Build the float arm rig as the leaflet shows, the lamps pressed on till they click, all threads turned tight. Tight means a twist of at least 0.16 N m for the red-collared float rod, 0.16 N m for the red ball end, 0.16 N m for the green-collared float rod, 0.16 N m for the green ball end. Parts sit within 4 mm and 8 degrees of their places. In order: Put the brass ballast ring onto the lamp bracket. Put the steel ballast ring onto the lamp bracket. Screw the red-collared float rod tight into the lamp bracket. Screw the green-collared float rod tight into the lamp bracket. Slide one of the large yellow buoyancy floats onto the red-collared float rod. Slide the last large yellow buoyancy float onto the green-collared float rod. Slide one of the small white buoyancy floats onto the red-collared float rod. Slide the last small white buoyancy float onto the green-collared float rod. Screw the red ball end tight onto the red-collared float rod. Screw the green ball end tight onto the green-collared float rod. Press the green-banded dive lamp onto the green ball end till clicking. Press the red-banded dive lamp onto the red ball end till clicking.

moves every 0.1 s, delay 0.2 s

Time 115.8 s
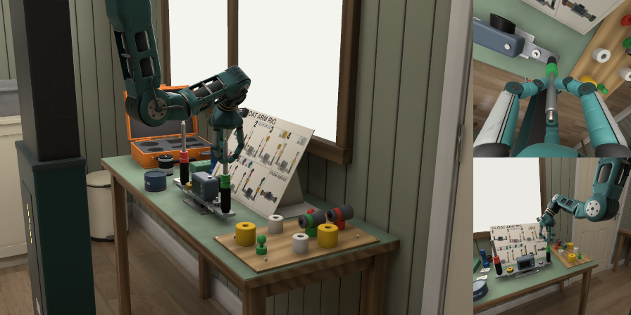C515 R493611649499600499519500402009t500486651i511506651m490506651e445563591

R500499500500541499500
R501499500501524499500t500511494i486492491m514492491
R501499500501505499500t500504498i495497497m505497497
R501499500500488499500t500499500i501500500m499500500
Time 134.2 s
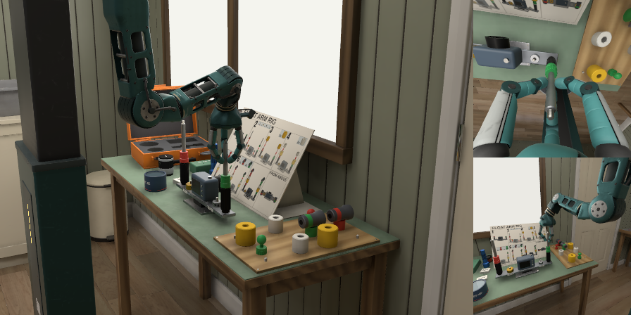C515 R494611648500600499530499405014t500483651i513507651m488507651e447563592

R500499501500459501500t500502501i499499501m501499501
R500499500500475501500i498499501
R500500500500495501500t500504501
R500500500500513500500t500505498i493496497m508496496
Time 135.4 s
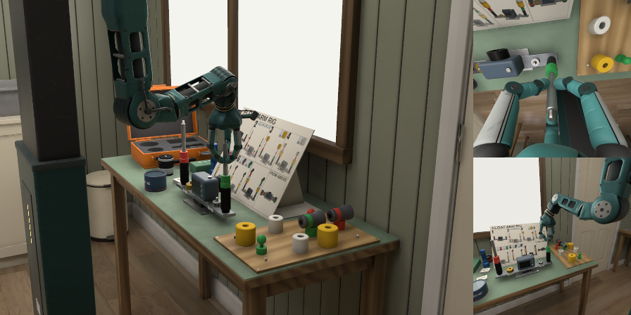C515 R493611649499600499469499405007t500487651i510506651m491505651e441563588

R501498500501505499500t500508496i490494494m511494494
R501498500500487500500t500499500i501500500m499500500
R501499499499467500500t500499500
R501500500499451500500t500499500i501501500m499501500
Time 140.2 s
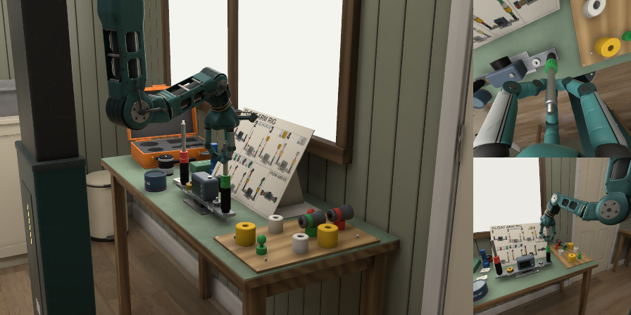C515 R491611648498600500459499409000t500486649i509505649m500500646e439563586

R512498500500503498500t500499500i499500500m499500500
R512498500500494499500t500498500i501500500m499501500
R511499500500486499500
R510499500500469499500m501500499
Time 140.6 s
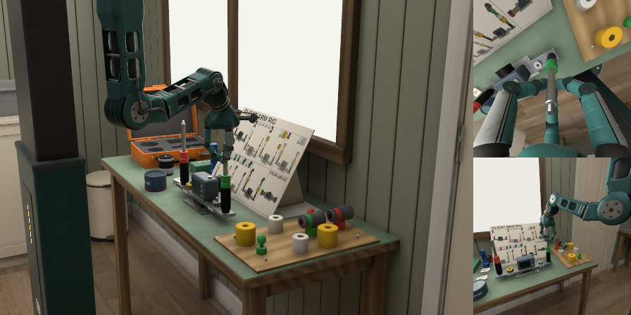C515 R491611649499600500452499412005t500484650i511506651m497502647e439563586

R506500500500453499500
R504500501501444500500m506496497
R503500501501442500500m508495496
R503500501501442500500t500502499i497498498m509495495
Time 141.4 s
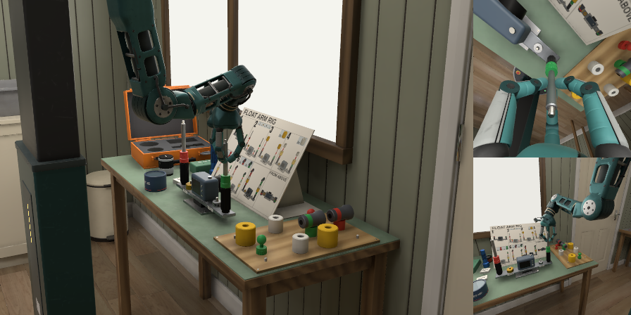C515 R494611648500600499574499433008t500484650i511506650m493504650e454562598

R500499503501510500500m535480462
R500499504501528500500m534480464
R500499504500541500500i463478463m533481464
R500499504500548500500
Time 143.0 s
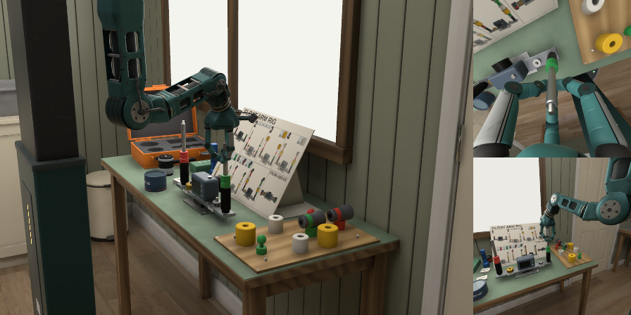C515 R490611649498600500452499412000t500489648i508505649m500500646e439563586

R513497499501494498500t500493504i506503503m486508506
R513498499500485498500t500491504i508505503m484509506
R512499499500468498500t500491504i509505503
R508500500500453500500t500494502i507504502
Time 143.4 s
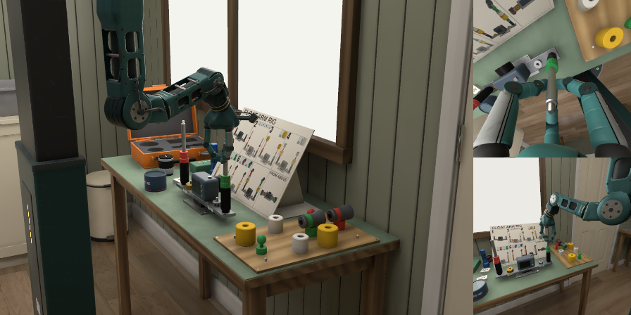C515 R491611649499600500458500409012t500483651i513507651m491505650e439563586

R502501501500445500500t500499501i502501501
R499500501500442500500t500501500i499500500
R498499501500442500500t500502499
R500499501500446500500t500505499i497498499m502499500
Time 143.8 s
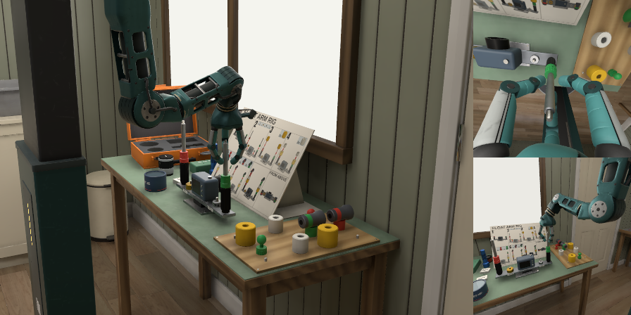C515 R494611648500600499531500405024t500479653i518510653m484509652e447563592

R501500500500459501500t500506499i495497499m504498500
R502500499500475501500t500505500i495497500
R501500499500495500500t500505500m504498500
R500500500500512500500t500499500i496498500m504498500
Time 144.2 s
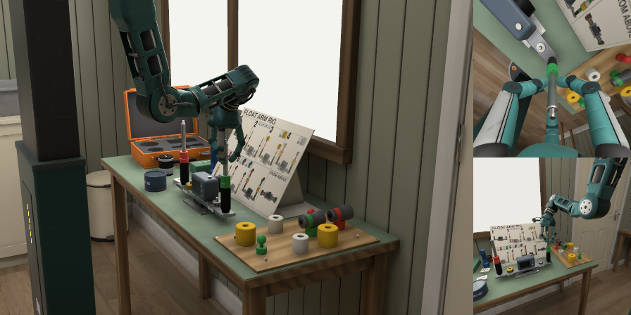C515 R494611649500600500580500440015t500485652i514508652m487508652e455561599

R499500499499529500500t500501500i498499500m502499500
R500500499500542500500t500515492i482490489m517490489
R500500500500548500500t500529482i467481472m532482473
R500500500500550500500t500537471i459476455m539477457
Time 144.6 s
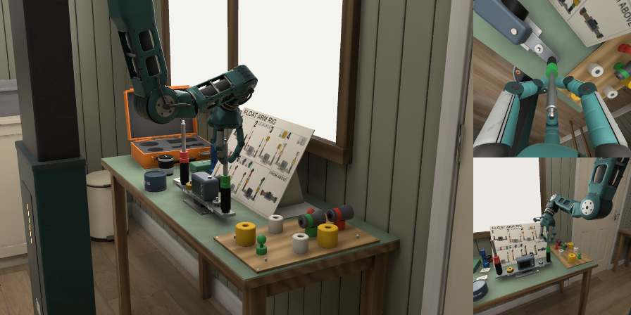C515 R493611649500600499553500415010t500486653i511507653m490506652e451562595

R500499500500550499500t500536472i460477457m538478459
R500499500501548499500i461477458m538478460
R501498500501537499500t500535474m537479462
R503498500501524499500m535480464
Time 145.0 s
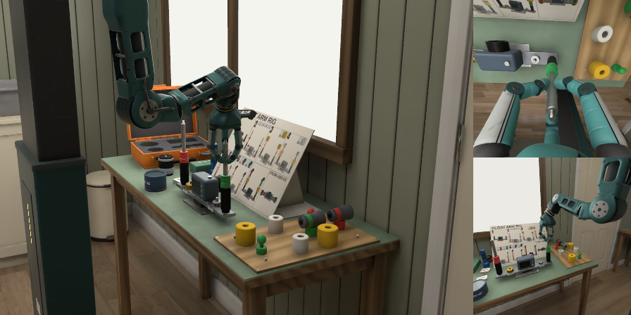C515 R493611649499600500485499401006t500487652i511506652m493504650e442563588

R504498500500512499500i459476456m533481465
Rt500536473i459476457m532482467
hold
Ri459475456
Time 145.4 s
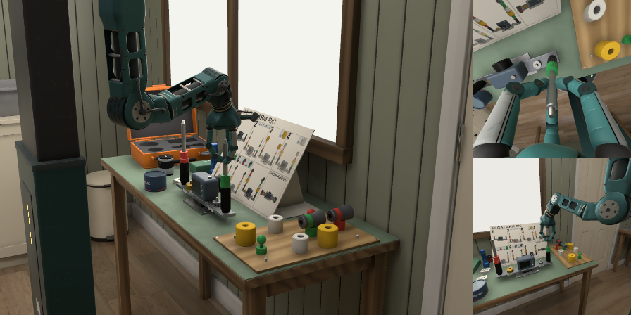C515 R492611649499600500465500406005t500487652i511507652m495503649e440563587

R506498500500503500500i459475456
R506498500500511500500i459475456m531482468
R506498500500519499500t501536473i460474456
R506498500500515499500t501536473i460474456
Rt501536473i460474456
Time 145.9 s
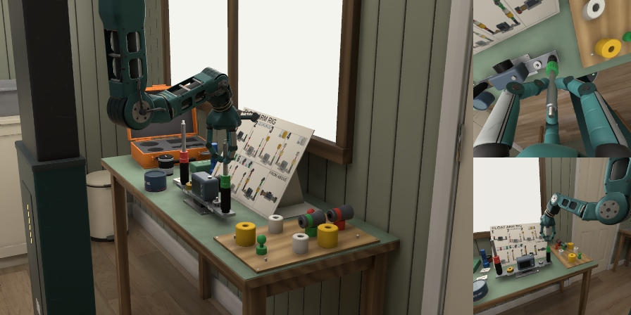C515 R492611649499600501456500410005t500487652i511506652m495503649e439563586

Rt501536472i460474455
R506498499499501499500t501536473i460473455m531482469
Rt501536473i460473455
Rt501536473i460473455
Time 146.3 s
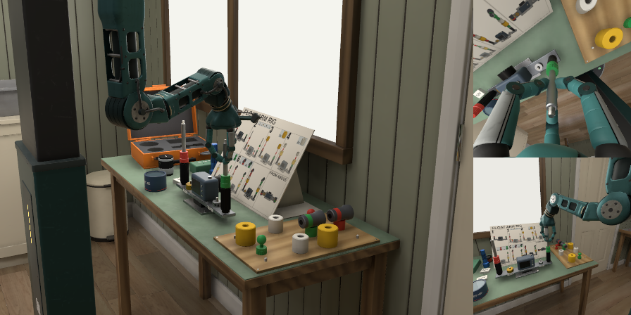C515 R492611649499600501448500415005t500487652i512507652m495503649e439563586

R507498499500501500500t501529481i466478469m524486479
R507498499t500511495i487491492m509495494
R507497499499501499500t500499500i500500501m499500500
R507488499499501499500i501500500m499501500
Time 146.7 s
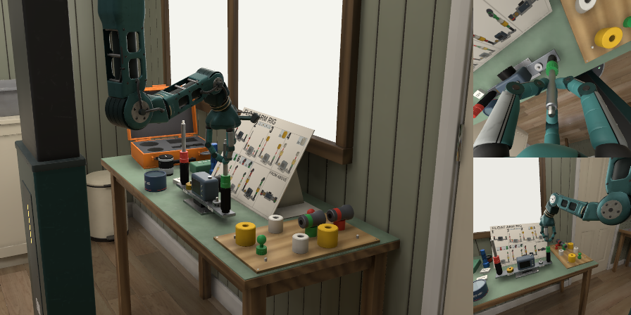C515 R492611649499600501447500415005t500486652i511507652m495503649e439563586

R506478499t500501499i499499499m501499499
R503470499t500501499i500500499m503498498
R501468499t500497500i503502500m503499497
R504477494498497500500t500490500i509505501m494504498
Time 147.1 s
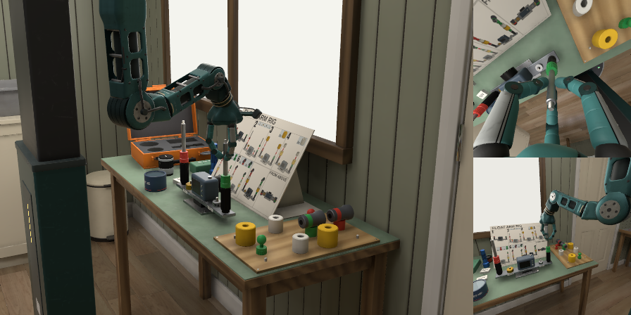C515 R494605649500600500446500416012t500485652i512507652m489507652e440563587

R508491487495495501500t500484500i513508500m486508498
R513505478492491502500t500482500i516509500m478513499
R517516470491488502500t500483500i516509500m480512501
R518523465491486503500t500490500i512507500m487507502
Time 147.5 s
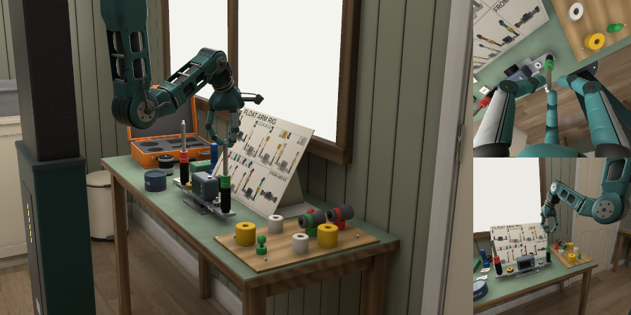C515 R496598645500600496450497414034t500472652i521512652m480511650e443563589

R517526463492485503500i507504500m495503502
R516528463494483503500
R514531464497483504500
R512533465500483504500
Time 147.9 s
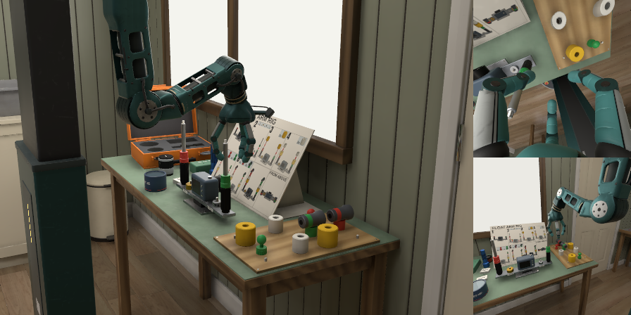C515 R503608630498599484469484406065t500459652i535520652m464521652e444563589

R510534466503483503500
R506535469506484501500
R503534473508485500500
R501529480509489499500
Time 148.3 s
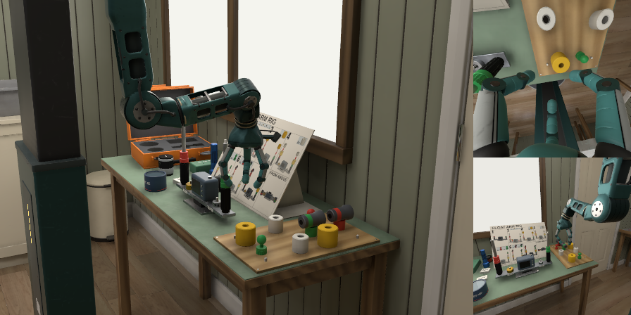C515 R507622615496599485494485401066t500459652i536521652m464521653e445563588

R500522487508492498500
R500516492506495498500
R500511496503497499500
R500507498
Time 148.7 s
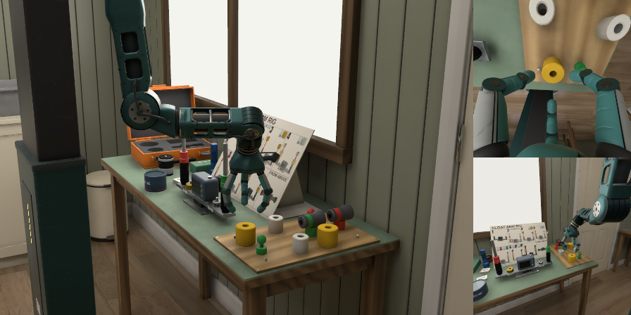C515 R508634608499600497509497400066t500459652i536521652m464521653e445563587

R500505499501499500500
R500502499
hold
hold
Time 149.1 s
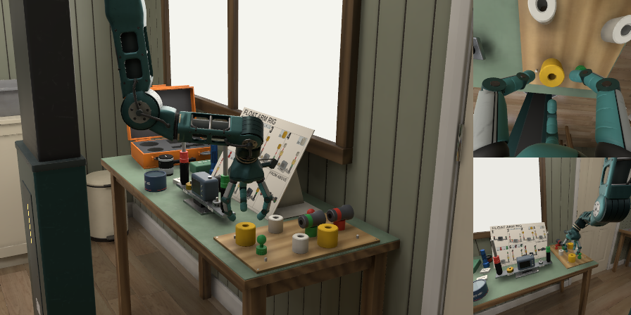C515 R508637607499600500511500401066t500459652i536521652m464521653e446563587

hold
R499510500
R500519500500500499500
R500523500
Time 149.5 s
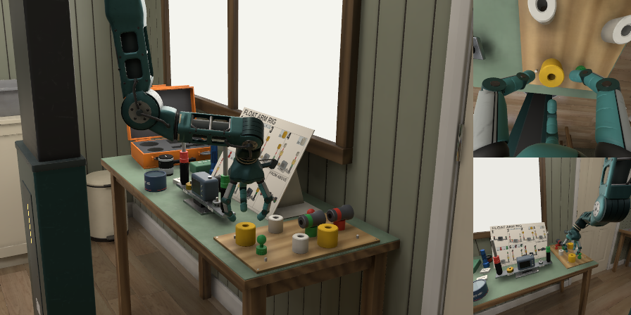C515 R508638607499600500511500401066t500459652i536521652m464521653e446563587

R500521500
R500517500
R500512500t500503500i498499500m503499500
R500507500t500502500
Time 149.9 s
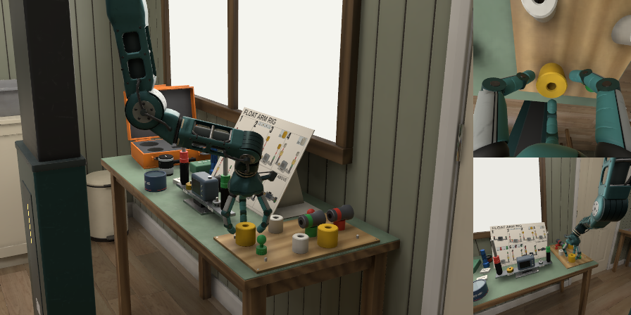C515 R508647607500600500511500401066t500459652i536521652m464521653e449563587

R500504500t500506499i493496498m508496498
Rt500501500i499500500m501500500
R500501500t500504499i495497499m505497499
Rt500501501i500500501m500500501
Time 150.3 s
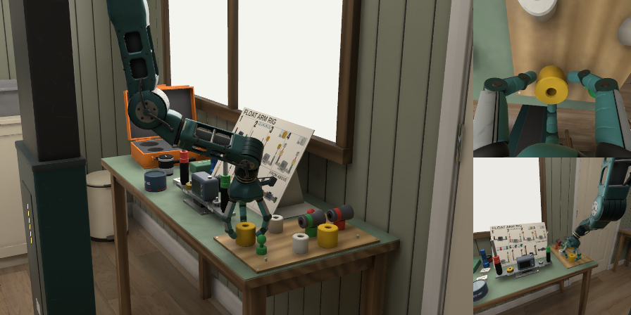C515 R508649607500600500511500401056t500464652i531518651m469518652e450563587

Rt500504501i497498501m503498501
Rt500504501i497498501m503498501
Rt500505500m504498500
Rt500503499i497498499m504498499
Rt500507497i491495496m509495496
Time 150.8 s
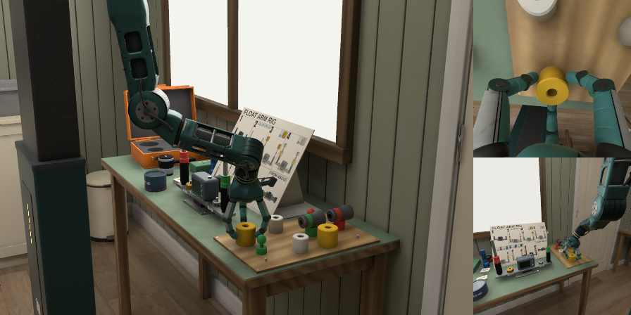C515 R508649607500600500511500401051t500467653i530517653m471517653e450563587

Rt500511496i486492495m514492494
Rt500512496i486492495m514492494
hold
hold
R500489501
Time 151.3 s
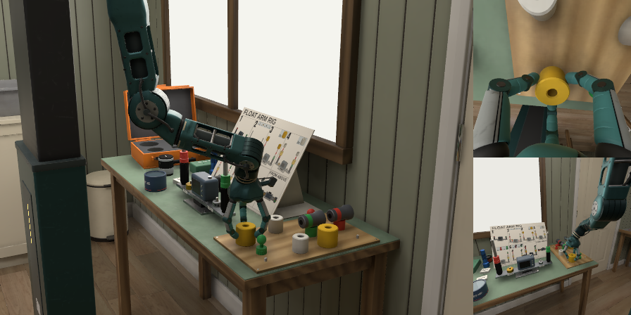C515 R508649607500600500511500401049t500467652i529517652m472516652e450563587

R501476501m513493495
R503463504498500501500
R506455508496500502500
R511452516494499503500
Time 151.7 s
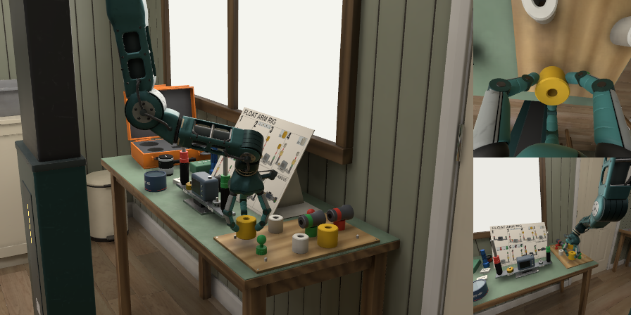C515 R508640607500600499511499401049t500467652i529517652m472516652e447563587

R514456524493499503500
R516462534492500503500
R516467540493501502500
R513472544494501501500
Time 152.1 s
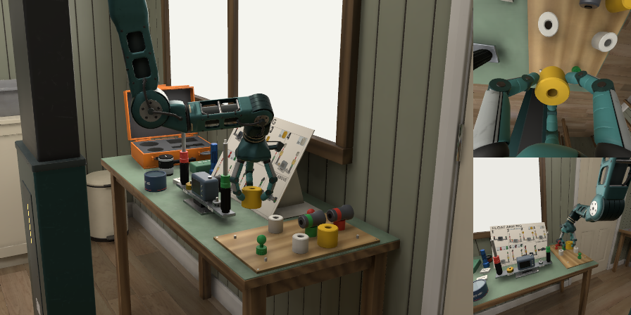C515 R513622617496599489512489401049t500467652i529517652m472516652e454562590

R508474546495501501500
R503477548496501500500
R499478549497501499500
R494480549498501499500
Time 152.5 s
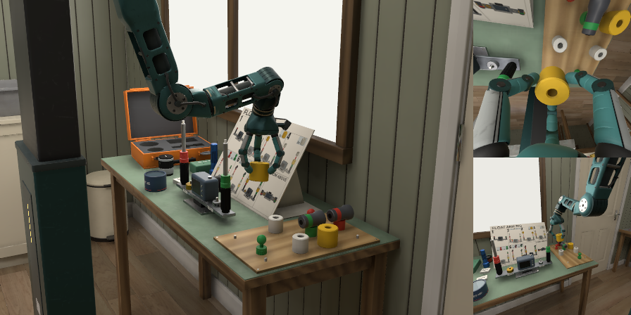C515 R517610636495598481511481402049t500467652i529517652m472516652e464559600

R491480549499501499500
R487482547500501499500
R483482547500500498500
R479483546501500498500
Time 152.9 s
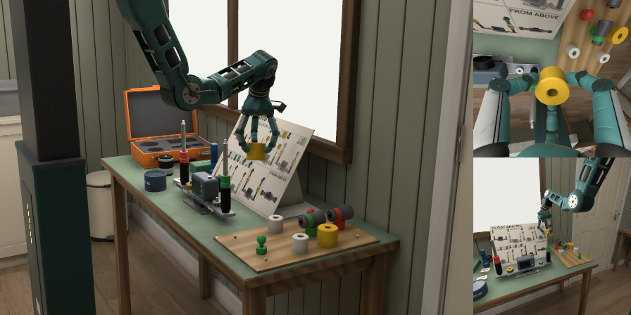C515 R514602657496598478509479403049t500467652i529517652m472516652e468555611

R475484545502500498500
R472485542502501498500
R470485541503500498500
R467486539504500499500
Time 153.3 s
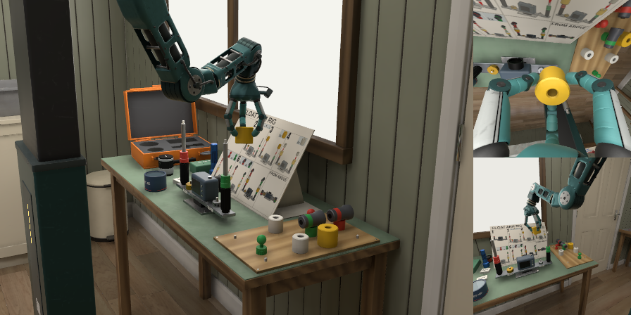C515 R504595676499598479508479402049t500467652i529517652m472516652e466552620

R465487537504500499500
R463488535504500499500
R460488533505499500500
R458488530506499500500
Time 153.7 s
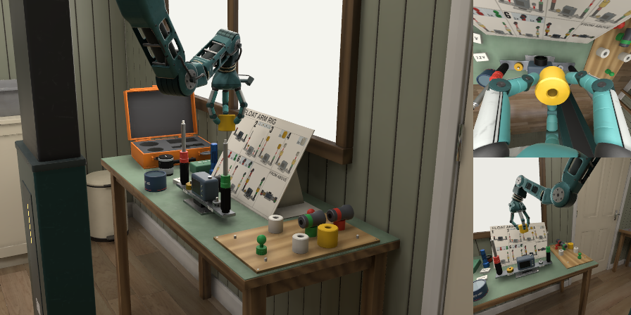C515 R492590690501599484508484402049t500467652i529517652m472516652e463550626

R457489528506499500500
R456490526506499501500
R456491523505499501500
R460492519505499501500
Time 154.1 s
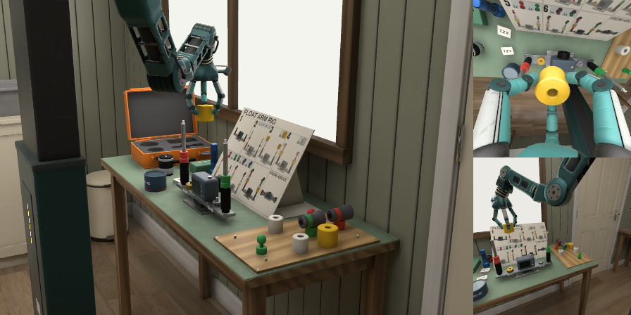C515 R471585705501600492509492401049t500467652i529517652m472516652e454549632

R468494514504499501500
R478497509503499501500
R486499505502499501500
R492500502502500501500
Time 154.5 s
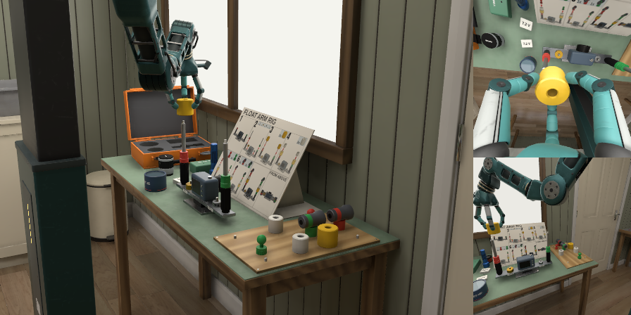C515 R458582711501600498511498401049t500467652i529517652m472516652e449548634

R495501501
R497501501
hold
hold
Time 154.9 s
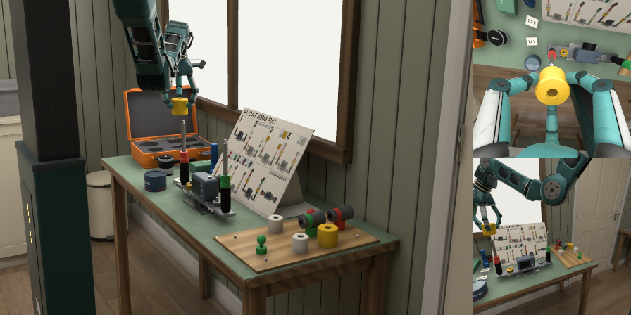C515 R454583713500600500511500401049t500467652i529517652m472516652e447549634

hold
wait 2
R503504501500500499500
R506509503i486491495m513494496
R507511504501500498500
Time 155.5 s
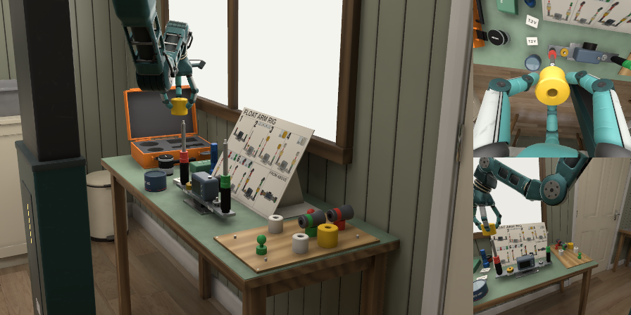C515 R454583713500600500511500401049t500467652i529517652m472516652e447549634

R506511504
R503513502
R501514501i487491495m514494496
R500519500i487491495m514494496
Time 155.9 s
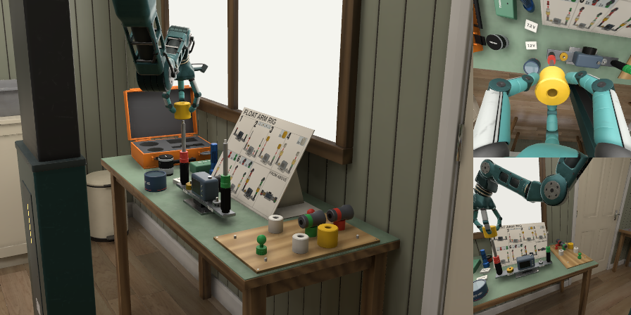C515 R457588714502600500511500401049t500467652i529517652m472516652e448549634

R499524500i487491495m514494496
R500533499i487491495m514493495
R500537500i487491495m514494495
R500536500
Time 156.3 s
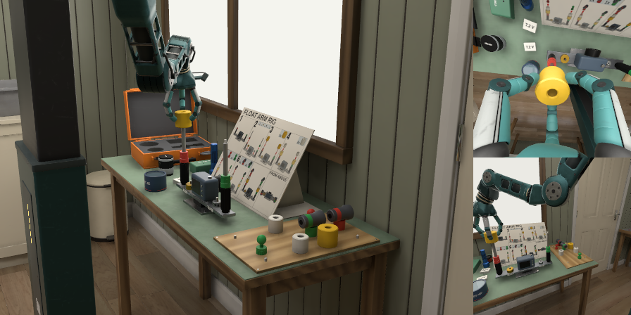C515 R457596715502600500511500401049t500467652i529517652m472516652e447550632

R500532500
R500524499
R500515500
R500509500i486491495m514494495
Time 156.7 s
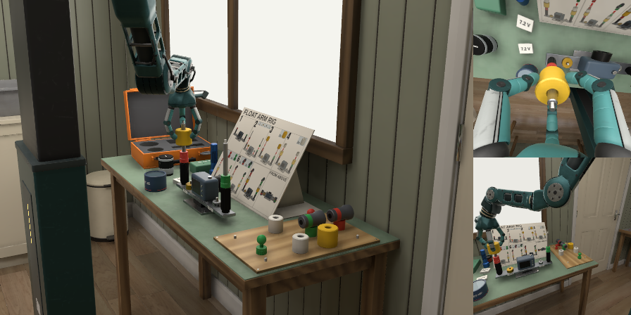C515 R457611714502600500511500401049t500467652i529517652m472516652e447551632

R500505500t500508498i490493497m510495497
Rt500503499i496498499m504498499
Rt500499500i501500500m499500500
Rt500499500i501501500m499501500
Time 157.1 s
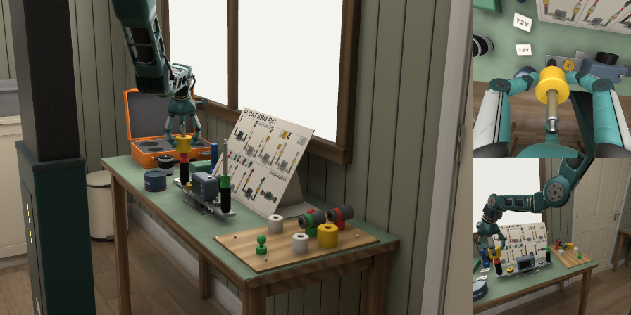C515 R457615714502600501511500401049t500467652i529517652m472516652e447550632

Rt500498500i501501500m498501500
Rt500498500i502501500m498501500
Rt500494500i505503500m495503500
Ri504502500m495503500
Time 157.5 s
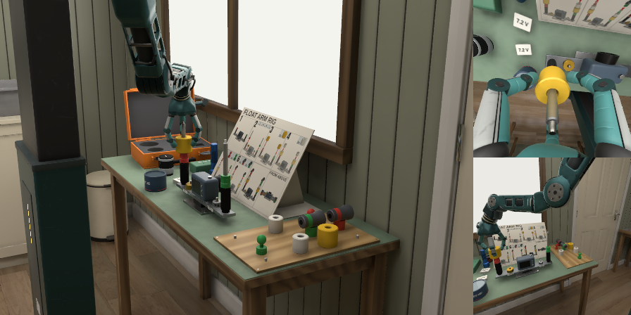C515 R457615714502600501511500401054t500465652i531518652m470517653e447550632

hold
hold
hold
hold
R500490500
